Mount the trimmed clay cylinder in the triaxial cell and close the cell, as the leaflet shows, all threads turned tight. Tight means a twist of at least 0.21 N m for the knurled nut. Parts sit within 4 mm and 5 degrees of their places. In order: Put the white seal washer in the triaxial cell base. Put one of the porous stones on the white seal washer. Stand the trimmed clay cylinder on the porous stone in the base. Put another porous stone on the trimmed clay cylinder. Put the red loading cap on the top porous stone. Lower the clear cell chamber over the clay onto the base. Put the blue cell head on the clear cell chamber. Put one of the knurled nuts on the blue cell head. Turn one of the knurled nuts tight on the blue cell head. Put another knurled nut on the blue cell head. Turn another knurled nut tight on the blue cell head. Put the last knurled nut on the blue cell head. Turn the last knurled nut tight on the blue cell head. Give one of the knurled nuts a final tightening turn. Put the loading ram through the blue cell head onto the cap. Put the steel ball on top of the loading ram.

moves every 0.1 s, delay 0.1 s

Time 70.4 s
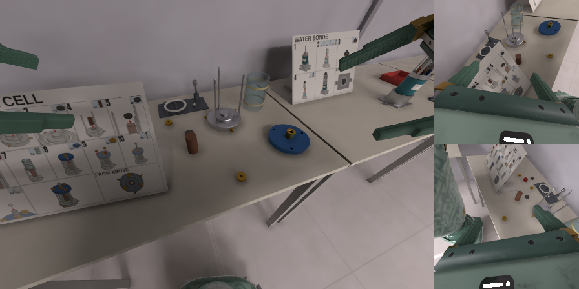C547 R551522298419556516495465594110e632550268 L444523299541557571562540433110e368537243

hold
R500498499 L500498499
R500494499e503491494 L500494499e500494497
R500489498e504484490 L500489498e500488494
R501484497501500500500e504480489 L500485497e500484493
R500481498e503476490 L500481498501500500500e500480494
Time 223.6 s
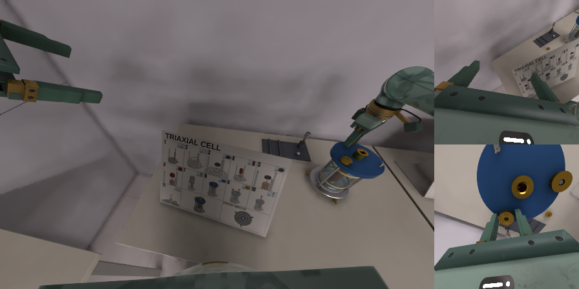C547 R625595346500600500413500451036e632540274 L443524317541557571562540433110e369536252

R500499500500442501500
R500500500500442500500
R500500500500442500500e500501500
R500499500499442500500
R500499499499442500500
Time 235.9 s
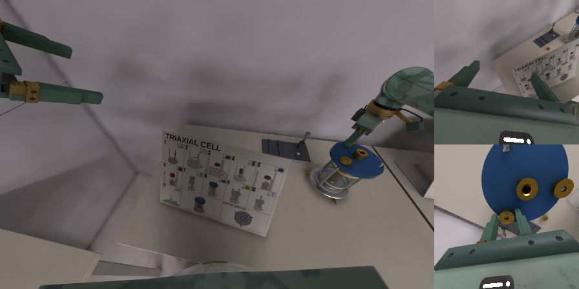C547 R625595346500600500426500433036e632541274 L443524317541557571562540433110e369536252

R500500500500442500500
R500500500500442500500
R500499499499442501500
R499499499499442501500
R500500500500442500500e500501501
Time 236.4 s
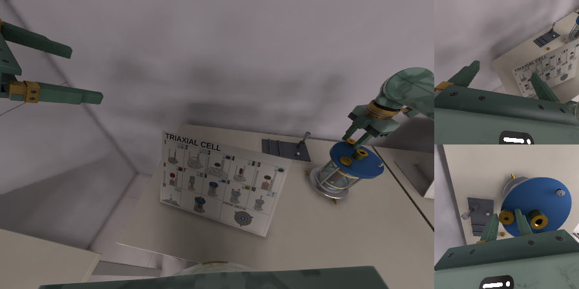C547 R625595346500600500528500404036e632543274 L443524317541557571562540433110e369536252

R500500500500442500500
R500499500500442501500
R500499500500442501500
R500500499500445500500
R500500499500460500500
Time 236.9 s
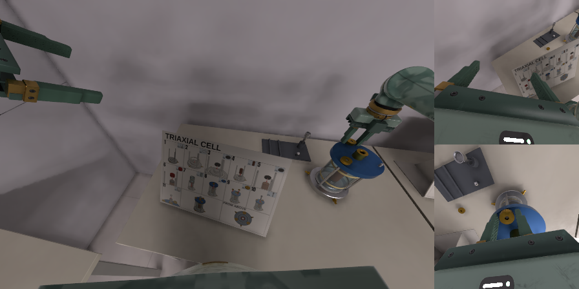C547 R625595346500600500599500484036e632545274 L443524317541557571562540433110e369536252

R500499500500477500464
R500499500500490500500
hold
hold
hold
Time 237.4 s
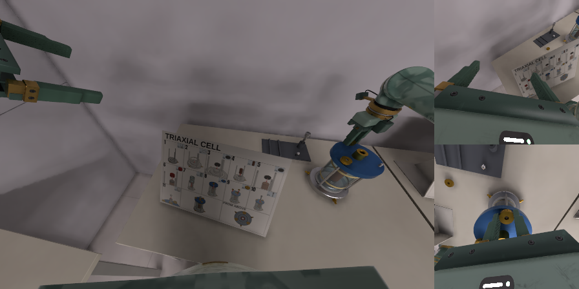C547 R625595346500600500597500526028e632546274 L443524317541557571562540433110e369536252

hold
R500500499500525500500
R500500499500550500500
R500500499501557500500
R500500500501558499500
R500500499500558499500
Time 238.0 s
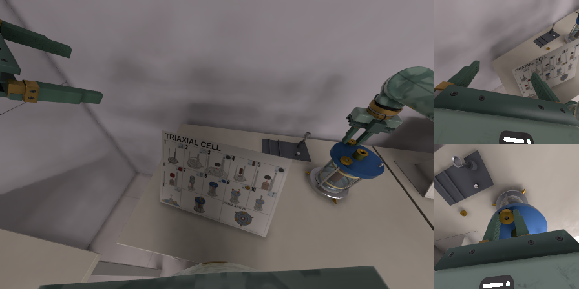C547 R625595346500600501590500456028e632545274 L443524317541557571562540433110e369536252

R500500499500558500500e501493500
R500500499500558500500
R500500499500558499500
R500500499500558499500
R500500499500558500500
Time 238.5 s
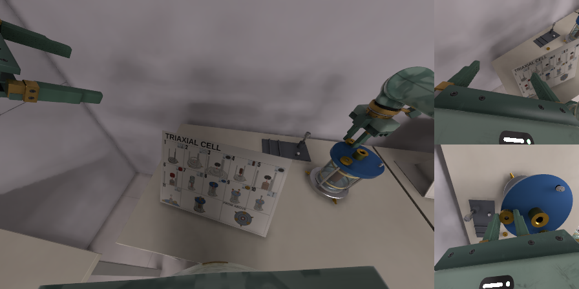C547 R625595346500600500511500401028e632542273 L443524317541557571562540433110e369536252

R500500499500558500500
R500500499500558500500
R500500499500558499500
R500500499500558499500
R500500499501558500500e501493500
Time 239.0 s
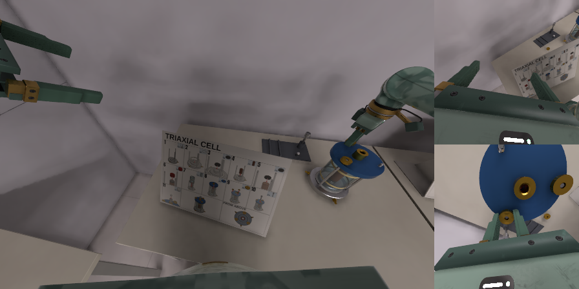C547 R625595346500600500410500456028e632541274 L443524317541557571562540433110e369536252

R500500500501558500500
R500500499500558499500
R500500499500558499500
R500500499500558499500
R500500499500558499500
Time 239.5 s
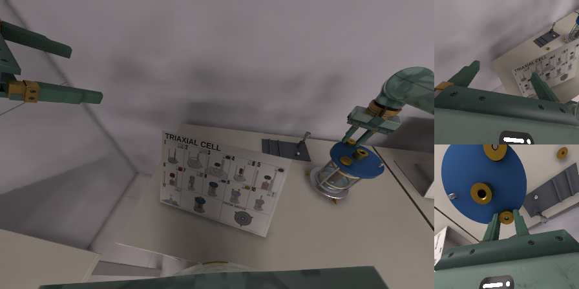C547 R625595346500600500415500553028e632538274 L443524317541557571562540433110e369536252

R500500499500558499500
R500500499500558499500
R500500499500558499500
R500499499500556499500e500493500
R500499499500541499500
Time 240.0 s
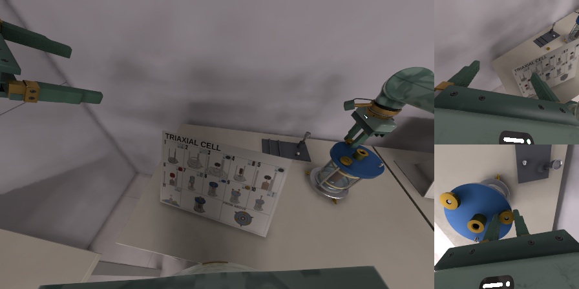C547 R625595346500600500521500598028e633537274 L443524317541557571562540433110e369536252

R500499499500523500510
R500499499500510500508
hold
hold
R500500500500496500500
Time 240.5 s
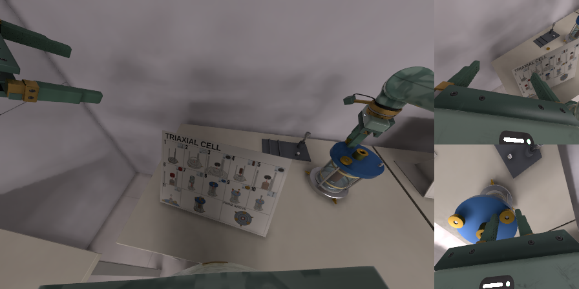C547 R625594346500600500551500586036e632535274 L443524317541557571562540433110e369536252

R500500500500475500500
R500500500500453500500
R500499500500444500500
R500499499499442500500
R500500499499442501500
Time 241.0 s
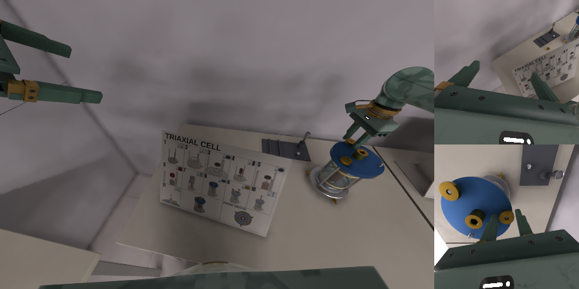C547 R625594346500600500494500600036e633536274 L443524317541557571562540433110e369536252

R500500500500442501500
R500500500500442500500
R500500499500442500500
R500499500499442500500e499500502
R500499500499442500500
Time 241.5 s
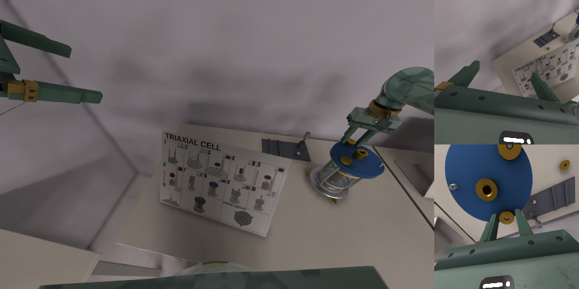C547 R625595346500600500407500538036e633539273 L443524317541557571562540433110e369536252

R499499500500442501500
R500500499500442501500
R501500499500442500500
R500500500500442500500
R500500500499442500500
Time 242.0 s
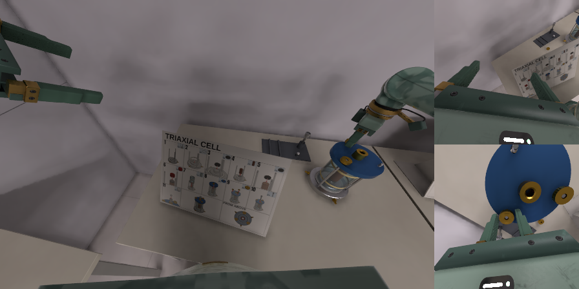C547 R625595346500600500434500425036e632541273 L443524317541557571562540433110e369536252

R500500499499442500500
R500499500500442500500
R500499500500442500500
R500500499500442501500e500502501
R499500500500442501500
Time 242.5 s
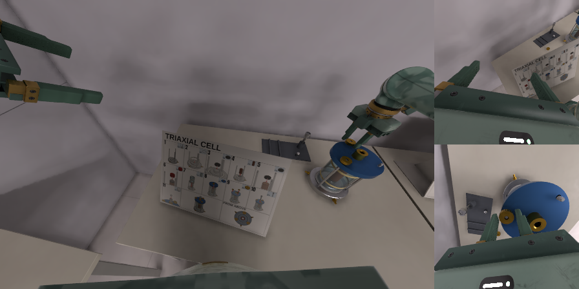C547 R625595346500600500528500404036e632543274 L443524317541557571562540433110e369536252

R500500500500442500500
R500500499500442500500
R500499499500442501500
R500499500500445500500
R500500500500460500500
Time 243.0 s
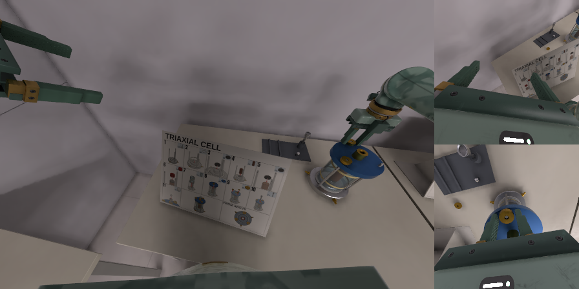C547 R625595346500600500599500484036e632545274 L443524317541557571562540433110e369536252

R500500500500477500464
R500499500500490500500
hold
R500499500500500500500
hold
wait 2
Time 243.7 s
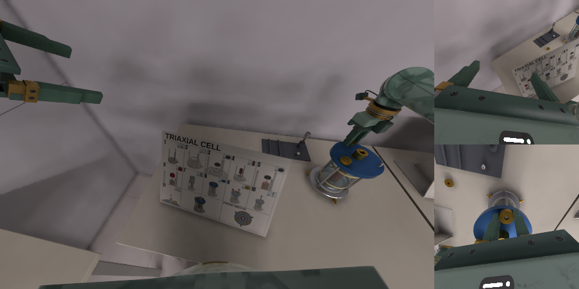C547 R625595346500600500597500526029e632547274 L443524317541557571562540433110e369536252

R500499500500525500500
R500499500500550500500e501493500
R500499499500557500500
R500499499500558499500
R500499500501558499500
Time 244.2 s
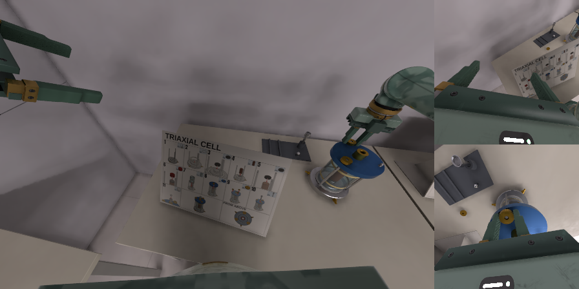C547 R625595346500600500590500457029e632544274 L443524317541557571562540433110e369536252

R500499500501558499500
R500499500500558499500
R500499499500558500500
R500499499500558499500
R500499499500558499500
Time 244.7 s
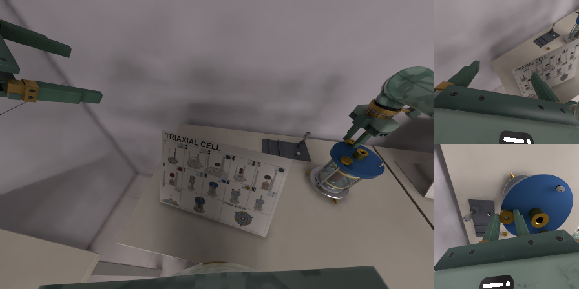C547 R625595346500600500500500400029e632543273 L443524317541557571562540433110e369536252

R500499499500558500500e500494501
R500499499500558500500
R500499499501559499500
R500499499501558499500
R500499499500558499500
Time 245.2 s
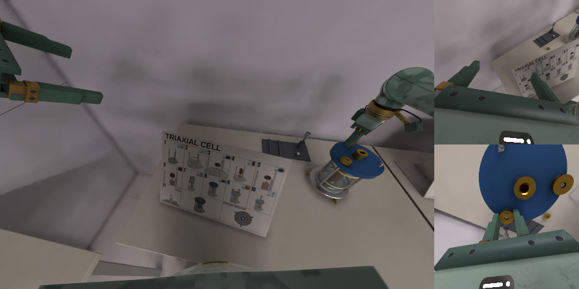C547 R625595346500600500410500457029e632540274 L443524317541557571562540433110e369536252

R500499499500558499500
R500499499500558499500
R500499499501559499500e501493499
R500499499501559499500
R500499499500558500500
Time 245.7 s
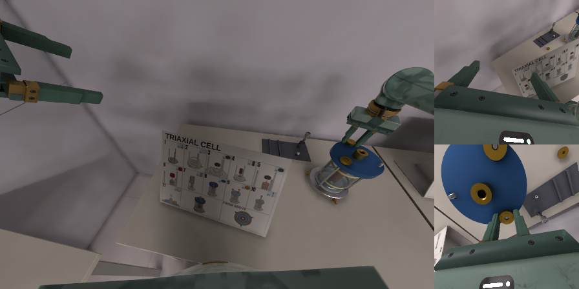C547 R625595346500600500422500562029e632538274 L443524317541557571562540433110e369536252

R500499500500558500500
R500499500500560499500
R500499499500560499500
R500500499500556499500
R500500499500541500500
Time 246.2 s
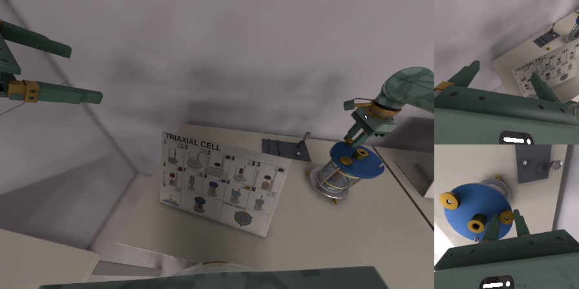C547 R625595346500600500510500599030e632536274 L443524317541557571562540433110e369536252

R500500499499524500500
R500500499500511500500
R500499499500504500500
hold
hold
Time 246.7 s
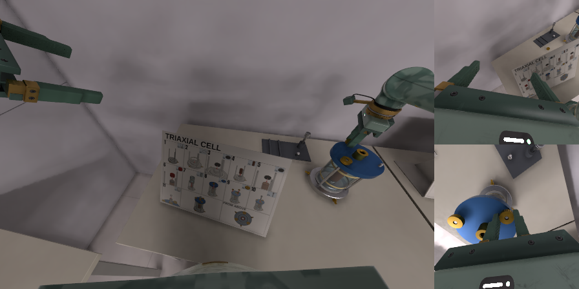C547 R625595346500600500550500586029e632536274 L443524317541557571562540433110e369536252

hold
R500499499500501500513
hold
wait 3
R500500500
hold
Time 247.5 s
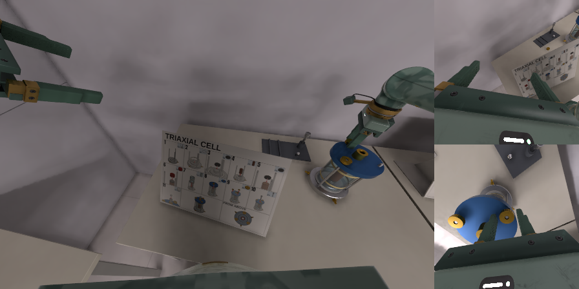C547 R625595346500600500551500586041e632536274 L443524317541557571562540433110e369536252

hold
R500491499
R497482500500498500500
R486479502500487500500
R473481504500473500500e496491507
R464491506499462500500
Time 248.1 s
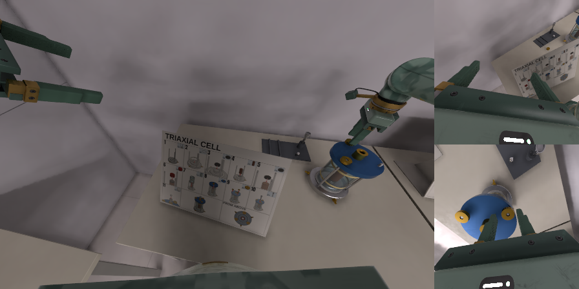C547 R622588347500600501543500590041e632534274 L443524317541557571562540433110e369536252

R460502507499454500500
R462510506500452501500
R465514505500452501510
R467516504500451500500
R468516504500451500500
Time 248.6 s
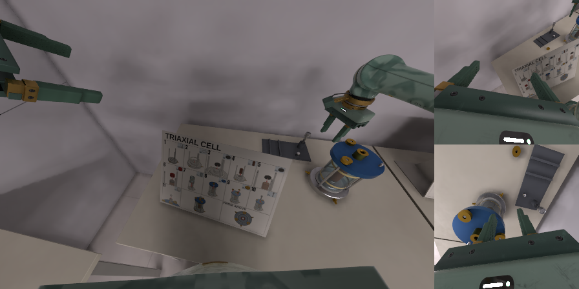C547 R602590349500600500461500592052e628535281 L443524317541557571562540433110e369536252

R468516505499452501500
R468519505499452501500
R468528505500454501500
R468537505501457500500
R471546504500464500500
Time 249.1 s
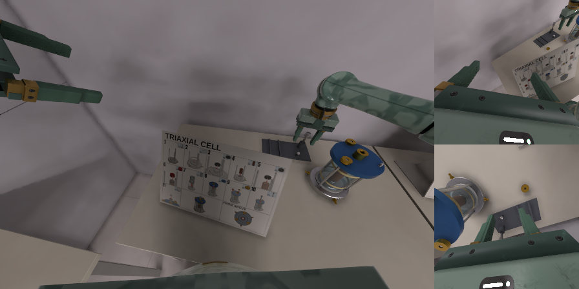C547 R584601352500600500403500524051e621543289 L443524317541557571562540433110e369536252

R476551503500472500500
R479552503501477500500
R481549502501480500500
R485539502501484501500
R490527501501489500500
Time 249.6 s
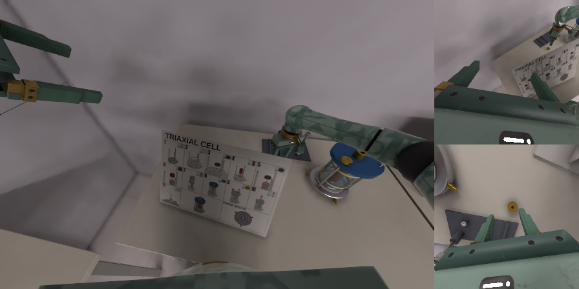C547 R570629354500600499405500470051e610558295 L443524317541557571562540433110e369536252

R494516501501494500500
R497508501500497500500
R500503500500499500500
R501501499
hold
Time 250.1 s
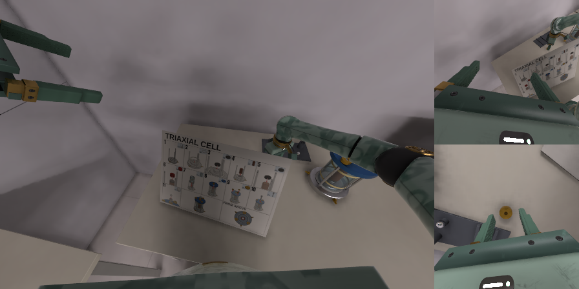C547 R567637354500600500409500458051e606563296 L443524317541557571562540433110e369536252

hold
hold
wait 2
R500505502
R500511504
R500513502
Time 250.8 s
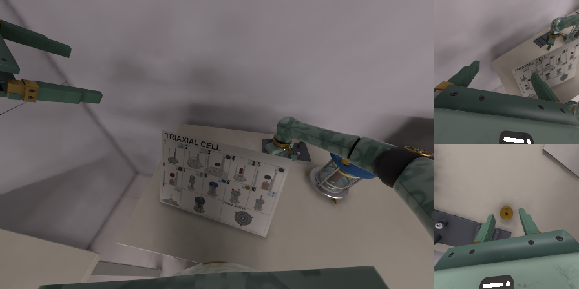C547 R567639355500600500409500458051e605564296 L443524317541557571562540433110e369536252

R500511500
R500507500
R500504500
hold
hold
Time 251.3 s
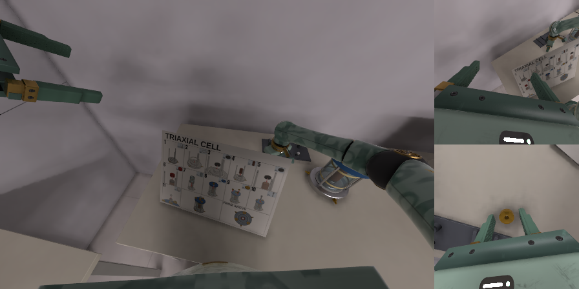C547 R567644355500600500409500458051e603566296 L443524317541557571562540433110e369536252

R500499500500500500460
R500499499500500500460
R500500499500500500460
R500500500500500500490
R500500500500500500490
R500500500500500500490
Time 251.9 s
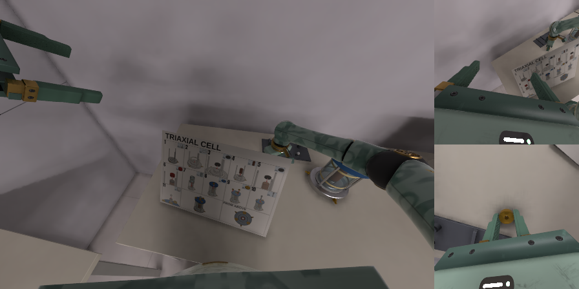C547 R567644355500600500409500458029e603566296 L443524317541557571562540433110e369536252

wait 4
R501487499
R501474497500498500500
R505462489500492500500
R508454480500485500500e528474489
R511450475499482501500
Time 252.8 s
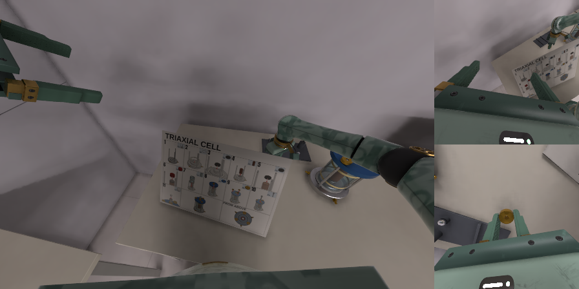C547 R567636354500600500410500456029e608561295 L443524317541557571562540433110e369536252

R512449473498481501500
R511449474498481500500
R511449474499481500500
R513449473499480500500
R516450472499477500500
